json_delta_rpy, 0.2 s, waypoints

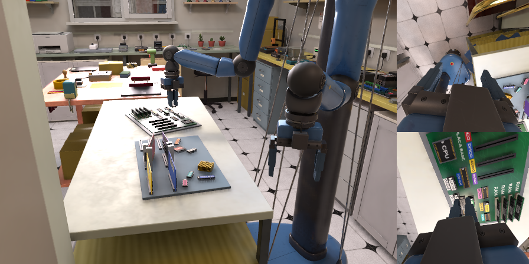R 379 -441 73, 0 1 -100, 100 7 0, 14. L 354 365 114, 1 1 -100, 81 -59 0, 94. Base. Camera 827 879 477, -37 -85 -37, -92 40 0

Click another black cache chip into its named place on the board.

{"right": {"position": {"x": -3.0, "y": -53.0, "z": -2.3}, "rotation": {"roll": -0.5, "pitch": -0.1, "yaw": 3.0}, "grip": 0.00}, "left": {"position": {"x": -0.3, "y": 0.0, "z": 0.1}}, "base": {"forward": -0.1, "left": 0.0, "turn_left": 0.0}}
